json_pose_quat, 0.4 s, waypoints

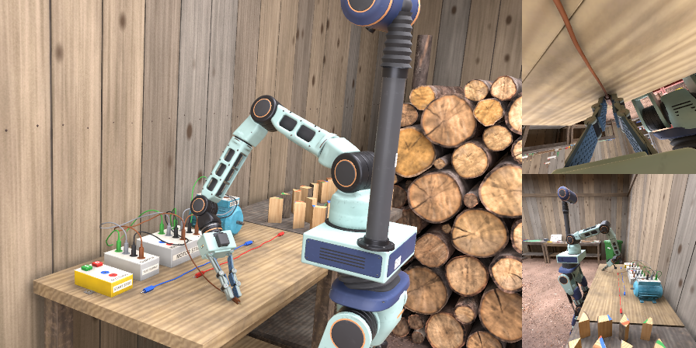R 320 127 23, -63 31 -71, -44 -90 0, 13. Base. Camera -438 1335 646, 49 -85 -19, -86 -51 6
{"arm": {"position": [0.320, 0.127, 0.023], "rotation": [0.088, -0.901, 0.209, 0.370], "gripper": 0.013}, "base": [0.000, 0.000, 0.000]}

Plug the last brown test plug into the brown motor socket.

{"arm": {"position": [0.324, 0.120, 0.168], "rotation": [0.060, -0.941, 0.203, 0.264], "gripper": 0.007}}
